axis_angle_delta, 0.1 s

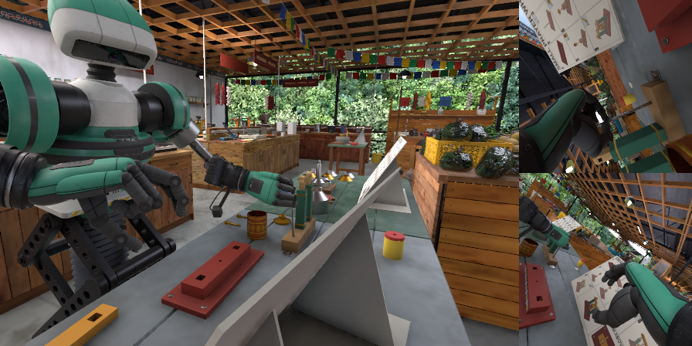R 460 -241 197, 37 45 -81, 52 62 59, 56, tips 15 12 124, 24 82 125, 6 83 125, -10 40 66, -21 39 60. L 531 166 127, 61 73 -31, -77 64 -1, 0, tips 17 -36 106, 19 -52 108, 6 -43 68, -10 -40 60, -21 -40 54. Base. Camera 730 -495 336, -41 89 -19, 91 42 1

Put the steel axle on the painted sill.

right position: 0.0 0.0 0.0; gripper: 5.7; thumb: 0.0 -0.1 0.0; index: 0.0 0.0 0.0; middle: 0.0 0.0 0.0; ring: 0.0 0.0 0.0; little: 0.0 0.0 0.0
left position: 0.1 0.2 0.0; rotation: 0.70 -0.08 0.71 0.7; thumb: 0.0 0.2 0.0; index: 0.0 -0.1 0.0; middle: 0.0 0.0 0.2; ring: 0.0 0.0 0.1; little: 0.0 0.0 0.0
base: 0.0 0.0 0.0
